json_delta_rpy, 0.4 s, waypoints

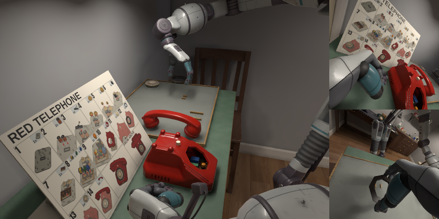R 456 -544 109, 3 -1 -100, -46 89 -2, 99, tips 21 -2 153, 30 117 155, 6 118 154. L 773 87 46, -52 -74 -41, -84 54 8, 0, tips 29 -53 100, 26 -59 153, 8 -54 93. Base. Camera 925 522 503, -31 -84 -44, -94 34 1

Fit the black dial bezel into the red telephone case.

{"right": {"position": {"x": 35.3, "y": 157.0, "z": 9.0}, "rotation": {"roll": -2.1, "pitch": -8.0, "yaw": -5.4}, "grip": 0.71, "thumb": {"thumb_x": 0.2, "thumb_y": 14.1, "thumb_z": 1.6}, "index": {"index_x": -0.1, "index_y": -8.8, "index_z": 0.9}, "middle": {"middle_x": 0.0, "middle_y": -6.0, "middle_z": 0.0}}, "left": {"position": {"x": 0.4, "y": -0.4, "z": 0.1}, "thumb": {"thumb_x": 0.1, "thumb_y": -1.6, "thumb_z": -0.1}, "index": {"index_x": -0.5, "index_y": -0.9, "index_z": 0.3}, "middle": {"middle_x": 0.0, "middle_y": 0.0, "middle_z": -0.1}}, "base": {"forward": 0.2, "left": 0.0, "turn_left": 0.0}}
